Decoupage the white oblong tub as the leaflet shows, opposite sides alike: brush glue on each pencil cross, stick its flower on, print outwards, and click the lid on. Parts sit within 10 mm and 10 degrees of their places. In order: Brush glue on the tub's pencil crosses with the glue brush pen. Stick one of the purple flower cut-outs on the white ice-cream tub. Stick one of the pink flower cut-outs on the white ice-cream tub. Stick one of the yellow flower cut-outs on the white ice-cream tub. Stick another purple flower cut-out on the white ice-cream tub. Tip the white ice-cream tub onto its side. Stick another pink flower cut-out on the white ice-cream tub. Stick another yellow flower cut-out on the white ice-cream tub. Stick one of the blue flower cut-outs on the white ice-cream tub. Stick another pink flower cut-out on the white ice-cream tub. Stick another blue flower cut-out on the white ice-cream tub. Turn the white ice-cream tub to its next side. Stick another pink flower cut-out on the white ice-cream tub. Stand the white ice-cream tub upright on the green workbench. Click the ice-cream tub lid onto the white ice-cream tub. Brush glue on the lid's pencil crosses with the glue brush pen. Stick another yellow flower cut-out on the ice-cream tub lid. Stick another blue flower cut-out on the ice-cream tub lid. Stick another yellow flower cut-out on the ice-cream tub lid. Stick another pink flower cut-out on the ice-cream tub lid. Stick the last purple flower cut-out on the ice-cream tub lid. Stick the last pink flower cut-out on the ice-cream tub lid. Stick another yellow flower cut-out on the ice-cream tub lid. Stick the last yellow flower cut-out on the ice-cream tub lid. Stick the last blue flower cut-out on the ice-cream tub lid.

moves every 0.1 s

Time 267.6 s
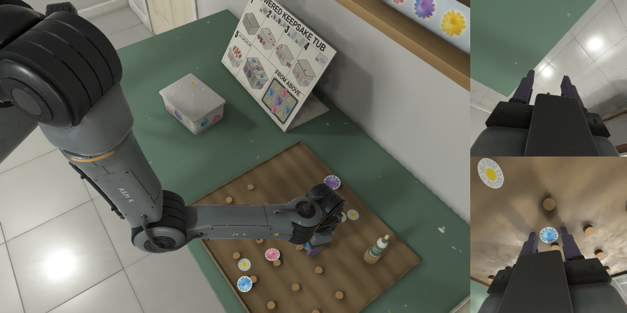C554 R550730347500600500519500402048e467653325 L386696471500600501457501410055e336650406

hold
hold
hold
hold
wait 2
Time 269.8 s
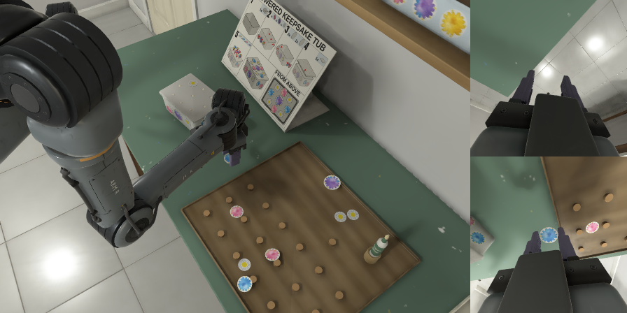C554 R496711406500600501547501412037e449654330 L386696471500600501457501410055e336650406

R466491549500495500500e511500528
R468491551500494501500
R469491551500494501500
R470490552500495500500
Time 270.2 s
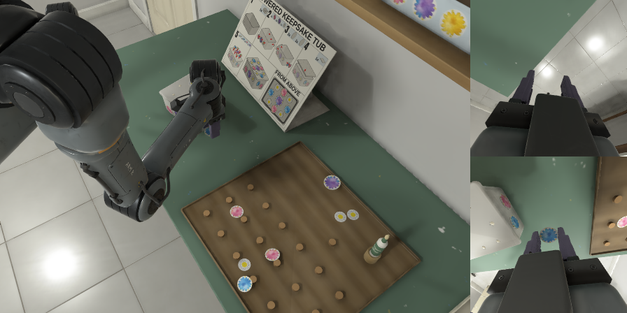C554 R483707426500600501554501416037e454654344 L386696471500600501457501410055e336650406

R471490552500495500500
R472490553500495500500
R472490553500495500500
R473490553500495500500
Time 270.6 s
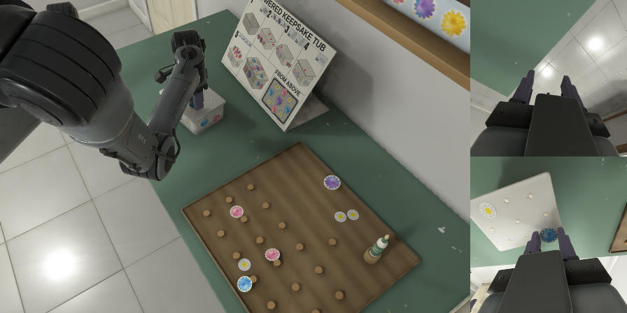C554 R470703449500600500560500420037e458648364 L386696471500600501457501410055e336650406

R472490552501495500500
R473491550501495500500
R478498541500496501500
R485504530500497501500
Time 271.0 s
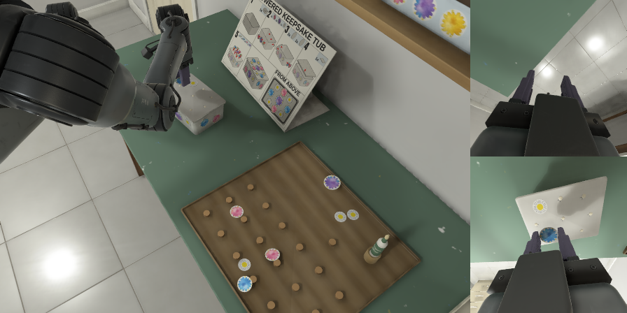C554 R457699474500600499566499425037e458635385 L386696471500600501457501410055e336650406

R493505515501498500500
hold
R500501499
hold
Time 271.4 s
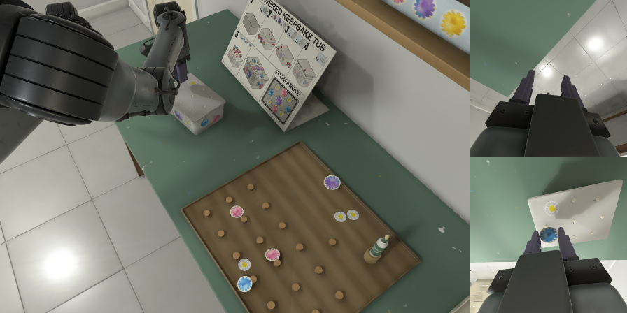C554 R455701477500600500568500426037e458632389 L386696471500600501457501410055e336650406

R500502501
R499512501
R499522501
R499522501
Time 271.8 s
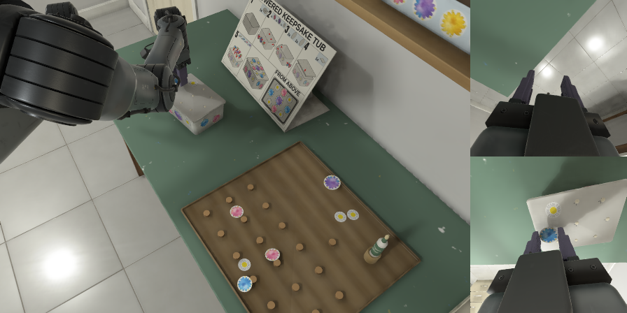C554 R455706478500600500568500426037e458630390 L386696471500600501457501410055e336650406

R500515501
R500508501
hold
hold
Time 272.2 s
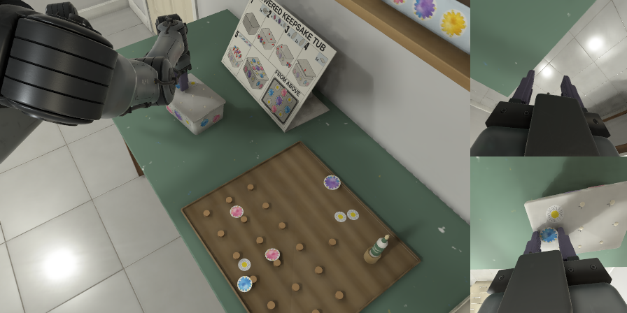C554 R455710478500600500568500426037e458629392 L386696471500600501457501410055e336650406

hold
R500500499500500500508
hold
hold
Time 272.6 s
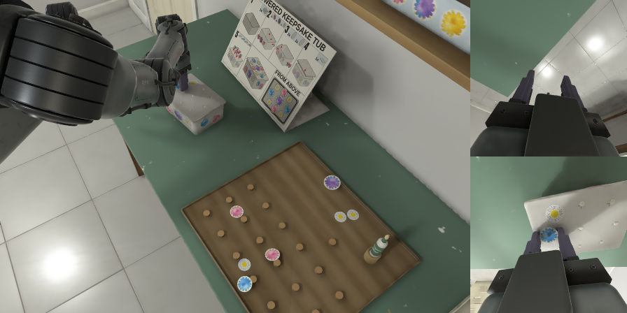C554 R455710478500600500568500426037e458629392 L386696471500600501457501410055e336650406

R500500501
hold
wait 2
R500499500
R499498502
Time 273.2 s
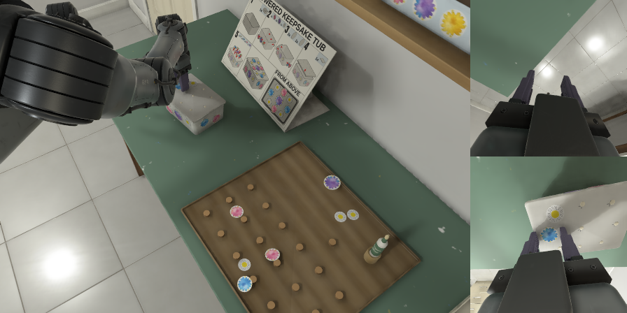C554 R455710478500600500568500426045e458629392 L386696471500600501457501410055e336650406

R491499510
R483500517
R487502513
R496504504
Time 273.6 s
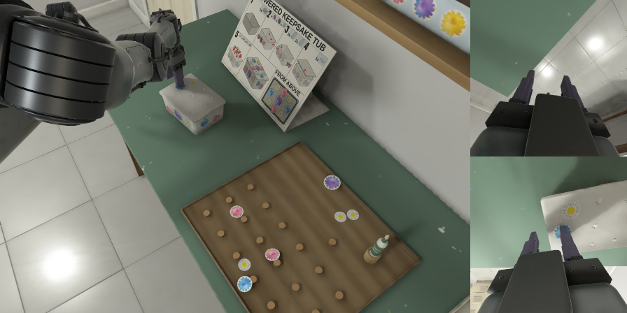C554 R450710483500600500568500426045e455618401 L386696471500600501457501410055e336650406

hold
hold
R500498500e502501499
R501493498e506510493
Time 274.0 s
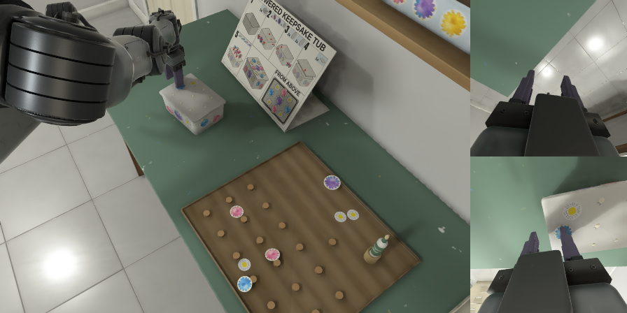C554 R450711483500600500568500426045e455617402 L386696471500600501457501410055e336650406

R507486492500502500500e512528479
R514483483500504500500e513537469
R524488471500506500500
R535496459500507500500
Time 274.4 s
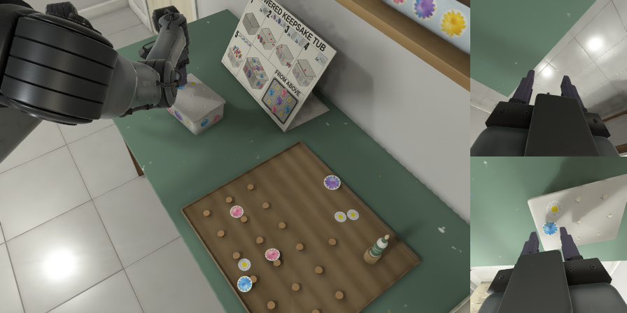C554 R456704476500600500564500423045e460632389 L386696471500600501457501410055e336650406

R542503451499507500500
R543504450499507499500
R543504451499507499500
R543504451499507500500
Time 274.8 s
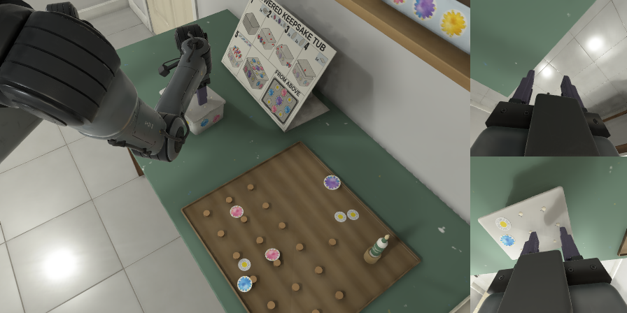C554 R474705455501600500555499416045e462646367 L386696471500600500457501410055e336650406

R544504451500508500500
R544504451500507499500
R544504452499507499500
R544504454499507499500
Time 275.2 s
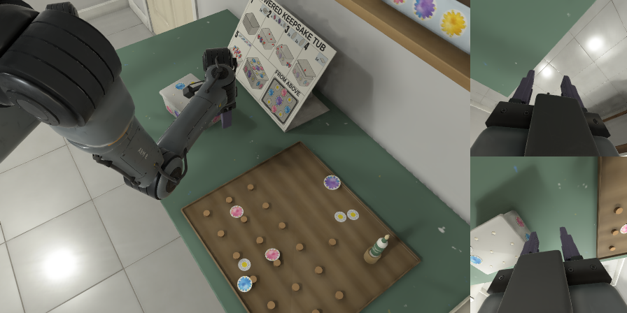C554 R494707433501600500545499411045e461652351 L386696471500600500457501410055e336650406

R546504456500507499500
R547505456500506500500
R547505457500505500500
R547505458500505500500
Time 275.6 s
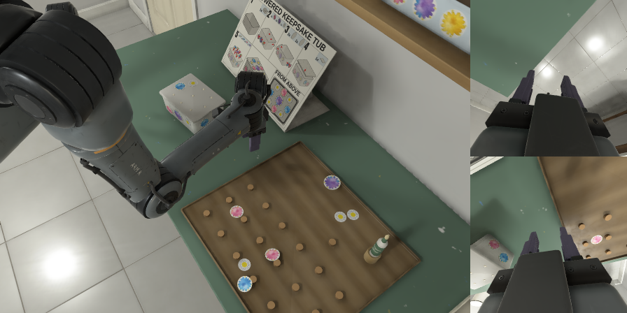C554 R515709413501600500537500407045e461653343 L386696471500600501457501410055e336650406

R548505459499505500500e512500498
R549505459499505500500e518499499
R550505460500505500500
R550505461500505500500
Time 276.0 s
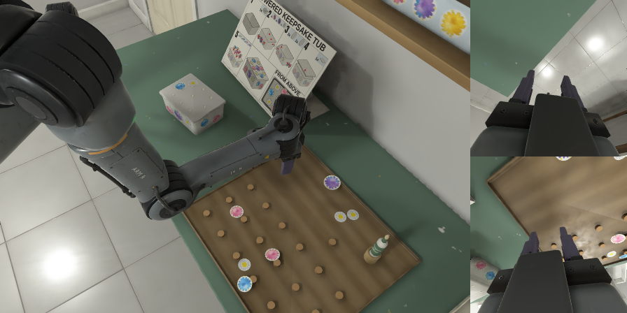C554 R537711395501600500529500404045e468653342 L386696471500600501457501410055e336650406

R550506461500505500500
R550505462500505500500
R550505461500504500500
R550506462500504500500
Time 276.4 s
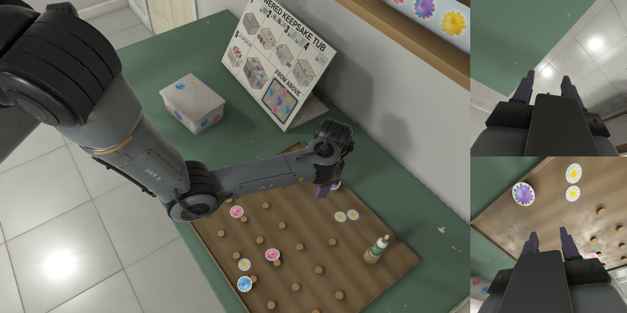C554 R559714377500600500522500403045e482649339 L386696471500600501457501410055e336650406

R542510468500504500500
R530516477500503499500
R516515487500502499500
R505507495
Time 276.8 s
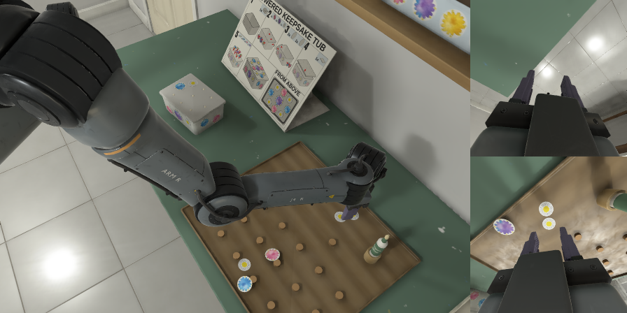C554 R574720366500600500517500402045e495644334 L386696471500600501457501410055e336650406

R500501500
hold
hold
hold
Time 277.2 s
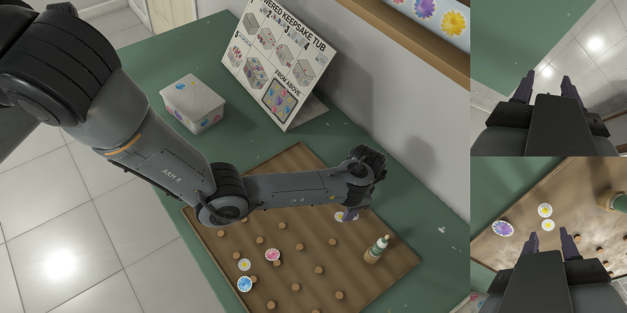C554 R574720366500600500517500402045e495644334 L386696471500600501457501410055e336650406

R490510503499500500497
R483520504498501501500
R496520501499500501500
R515513498501499500500
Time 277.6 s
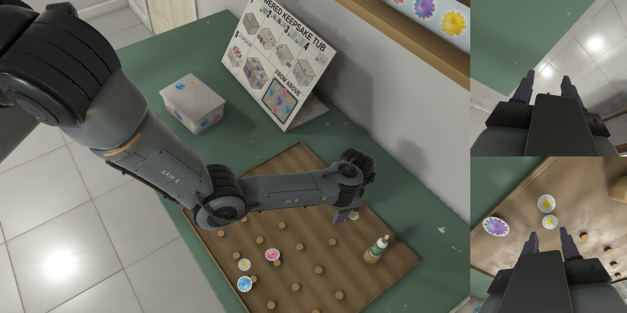C554 R569726367499600498517498401045e494644334 L386696471500600501457501410055e336650406

R517510497
R505512499
R498510500
hold
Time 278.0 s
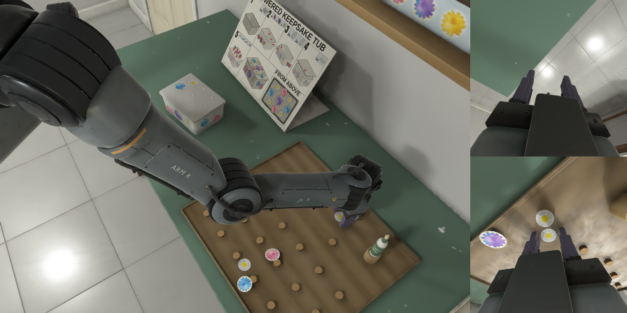C554 R574730366499600499518499402042e500641335 L386696471500600501457501410055e336650406

hold
R499503500500500499486
hold
hold
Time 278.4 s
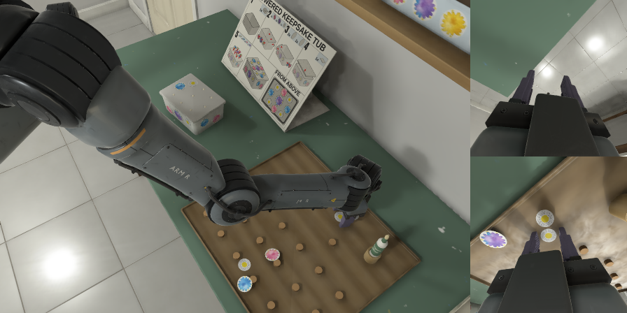C554 R574730366500600500518500402040e499641334 L386696471500600501457501410055e336650406

hold
hold
hold
R497492500e499501497
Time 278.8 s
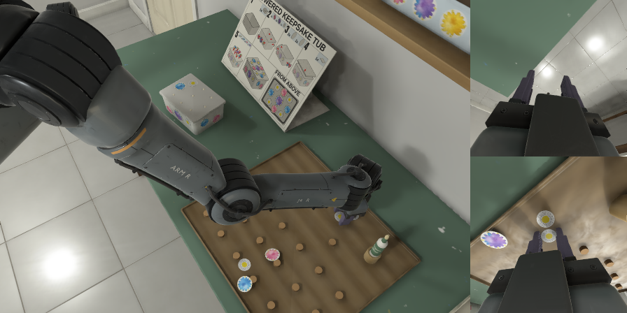C554 R575730366500600500518500402031e499641334 L386696471500600501457501410055e336650406

R495482502e493504497
R486475511500498500500
R472475522501497501500
R458481530500496501500
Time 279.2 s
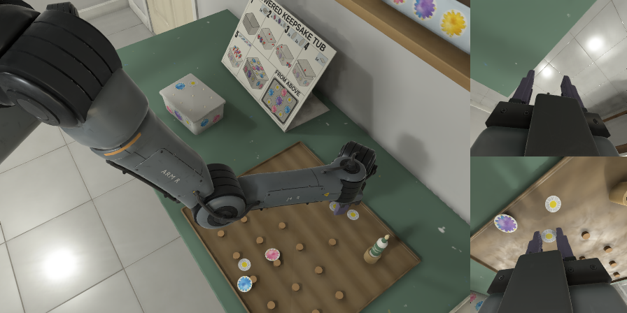C554 R570722370501600500519500402031e491646335 L387696471500600501457501410055e336650406

R451487535500495500500
R449488538501495500500
R449488539501495500500
R449488539500494500500
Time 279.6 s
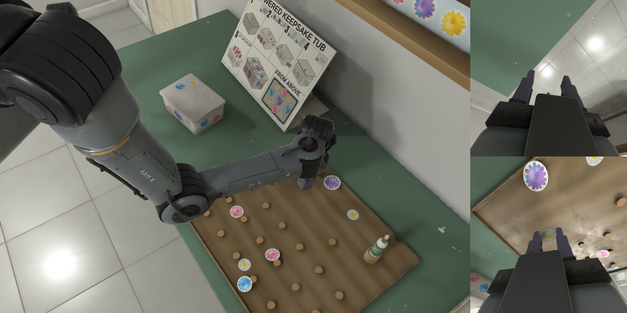C554 R549715385501600501526501404031e473652339 L386696471500600501457501410055e336650406

R449489539500494500500
R449489539501495501500
R449489539501495501500
R450489540501494500500
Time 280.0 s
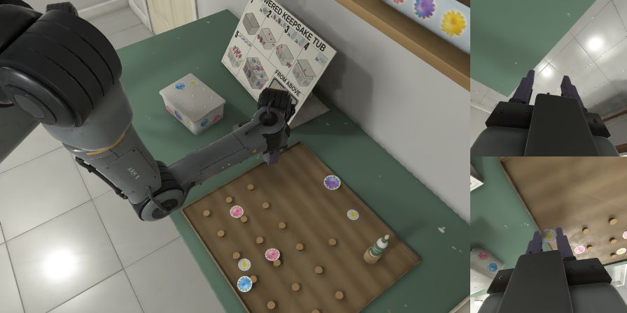C554 R523710405501600502536501407031e461653342 L386696471500600501457501410055e336650406

R451490540501494500500
R451491540500494500500
R451491541500494500500
R451491542500493501500
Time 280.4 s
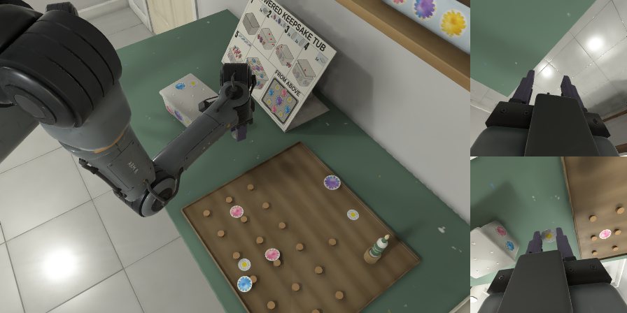C554 R500705423501600502544501410031e458653345 L386696471500600501457501410055e336650406

R452492542500492501500
R452492542499492500500
R452493542499492500500
R453493543500492501500
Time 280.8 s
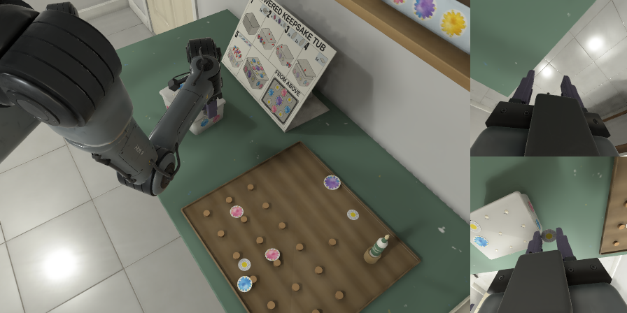C554 R479702442501600501555500416031e458651356 L386696471500600501457501410055e336650406

R453493544500493501500
R453493543500493501500e497483541
R455494541500492500500e497480541
R464500534500494500500
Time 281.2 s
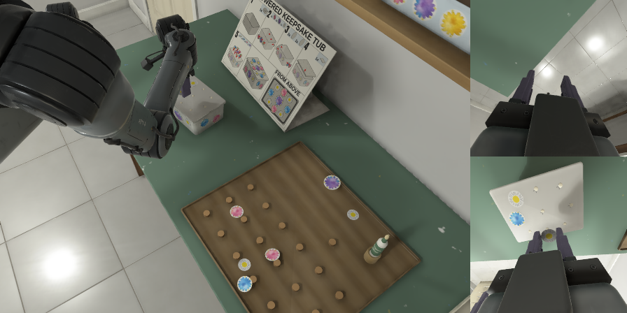C554 R460699459501600500563500422031e457643373 L386696471500600501457501410055e336650406

R473506525500496501500
R486505512500497501500
R497502503
hold
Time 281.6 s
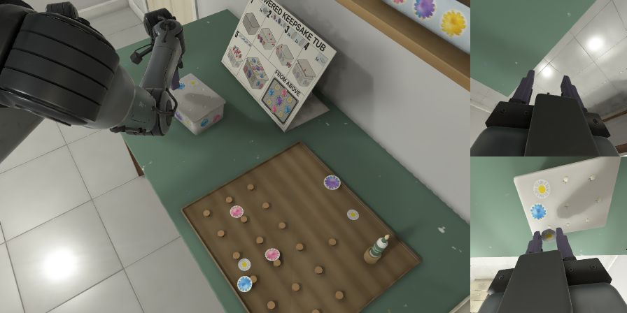C554 R451701468500600500568500426031e456639380 L386696471500600501457501410055e336650406

hold
R500512500
R500523500
R501522499
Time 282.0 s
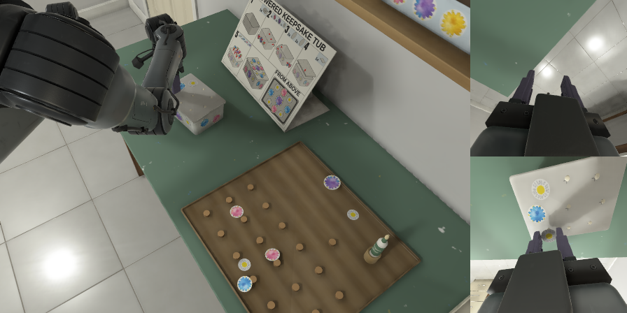C554 R451706468500600499568499426031e458638381 L386696471500600501457501410055e336650406

R500516500
R500508500
R500502500
hold
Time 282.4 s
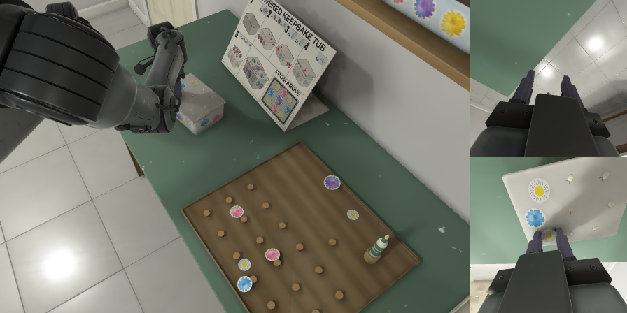C554 R451710468500600500568500426031e458638381 L386696471500600501457501410055e336650406

hold
R500500500500500500517
hold
hold
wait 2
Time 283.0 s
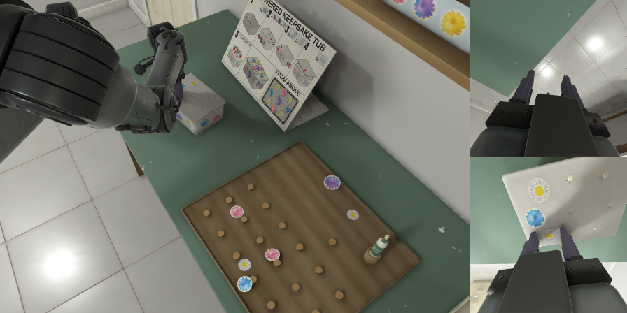C554 R451710468500600500568500426048e458638381 L386696471500600501457501410055e336650406

hold
R500499500
R500498500
R505498494
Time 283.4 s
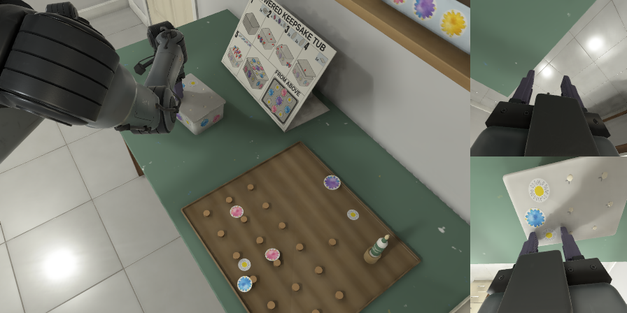C554 R451710468500600500568500427048e458638381 L386696471500600501457501410055e336650406

R513499484
R515502482
R508506490
R501505499
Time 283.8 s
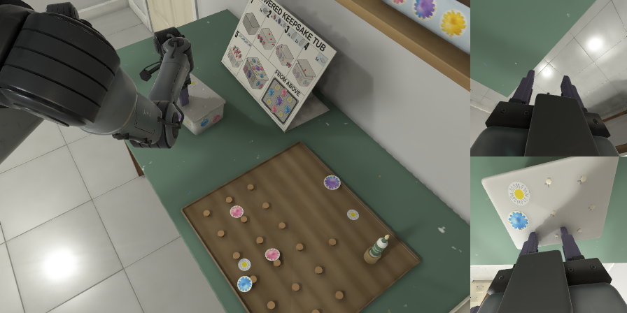C554 R456711462500600500568500426048e460642375 L386696471500600501457501410055e336650406

hold
R500500499
R500496499
R502489495502505499500
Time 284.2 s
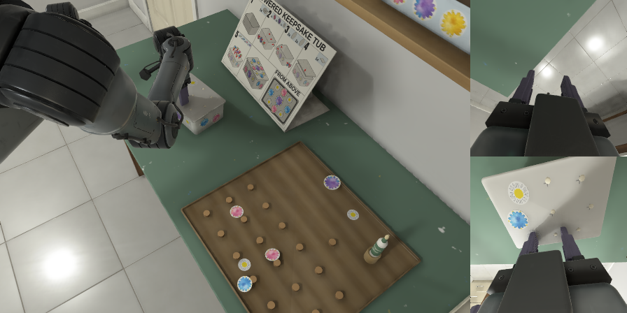C554 R456709462500600500567500426048e459642375 L386696471500600501457501410055e336650406

R507482487508515498500
R515485473511522497500
R521495458513525496500
R525502450514527496500
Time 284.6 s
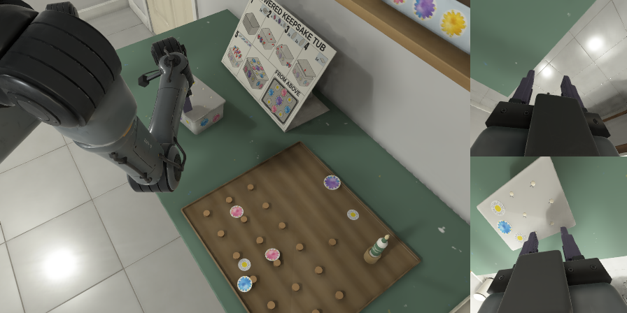C554 R463705448508598517539512409048e462651354 L386696471500600501457501410055e336650406

R526504447514527496500
R526504448515527496500
R526504449515527496500
R527505448514527496500e570468455
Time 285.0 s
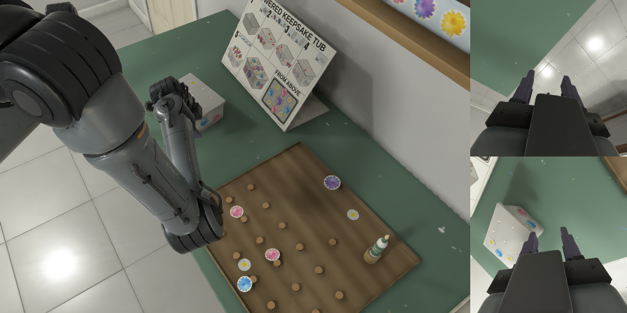C554 R473706428522593530505530405048e483649324 L386696471500600500457501410055e336650406

R529506447511526498500e564463467
R526506451506521502500e534474467
R519506460499513506500e489495458
R514507465494509508500
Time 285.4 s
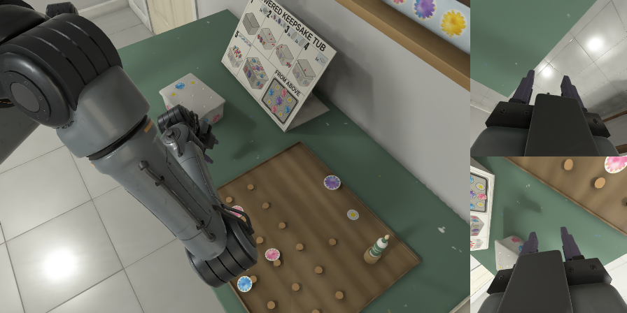C554 R485709405529592528473536411048e497639307 L386696471500600501457501410055e336650406

R516507466493508509500
R519507465493508509500
R521508463492508510500
R522508462491509510500
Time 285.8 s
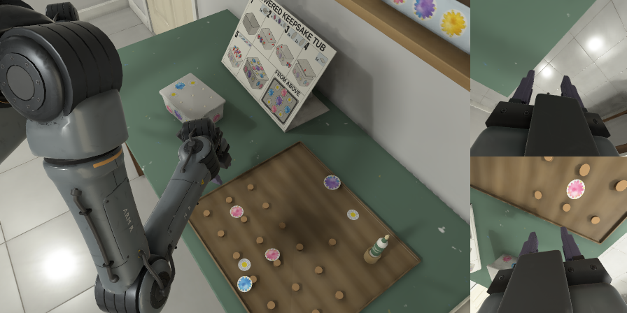C554 R493712388517598515457521412048e463646295 L386696471500600500457501410055e336650406

R521508461491510511500
R521508463491510511500
R515514469492508509500
R512518477494505507500
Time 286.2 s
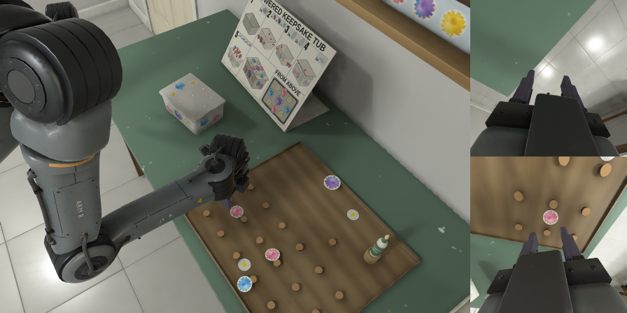C554 R500718372502600502444502417048e436650312 L386696471500600501457501410055e336650406

R509513486497503504500
R504505497
hold
hold
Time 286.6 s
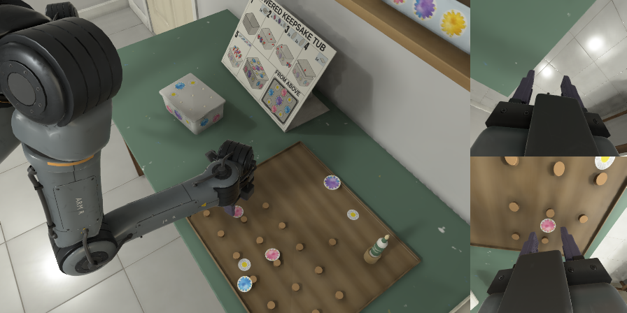C554 R502720370500600500443500418048e436651315 L386696471500600501457501410055e336650406

R501500500
hold
R498503501
R489511503499500499500
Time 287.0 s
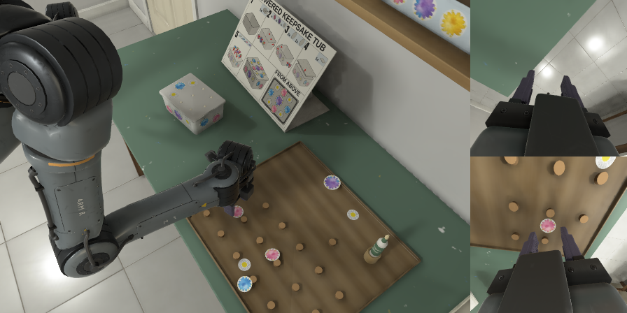C554 R502721371500600500443500418048e436651314 L386696471500600501457501410055e336650406

R487518503
R501517498
R514512498501500500500
R512512500
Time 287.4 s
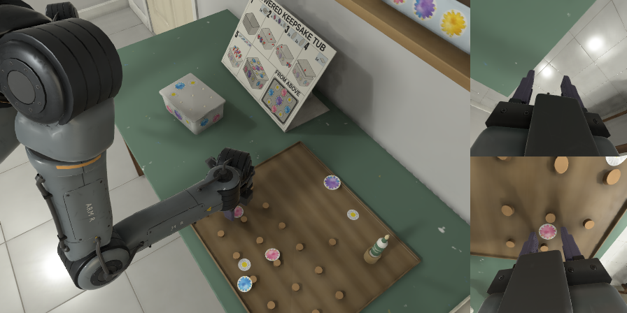C554 R502728371501600500443500418048e442651309 L386696471500600501457501410055e336650406

R504512500
R500507499
R499503499
hold
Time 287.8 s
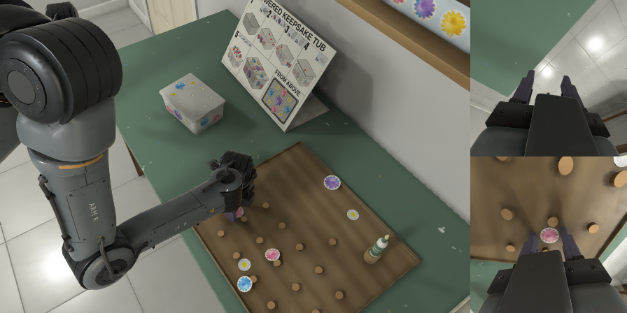C554 R503730371500600500443500418048e444651309 L386696471500600501457501410055e336650406

hold
R499503499500500500486
hold
hold
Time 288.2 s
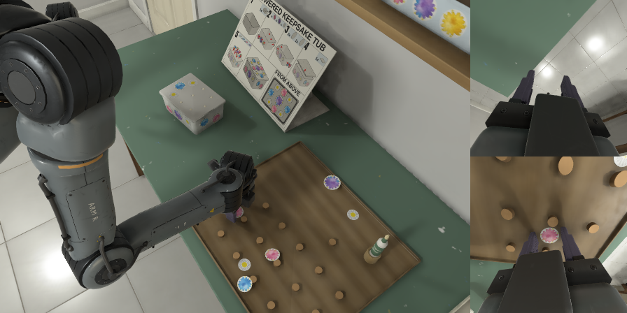C554 R503730371500600500443500418048e443651310 L386696471500600501457501410055e336650406

hold
hold
hold
hold
hold
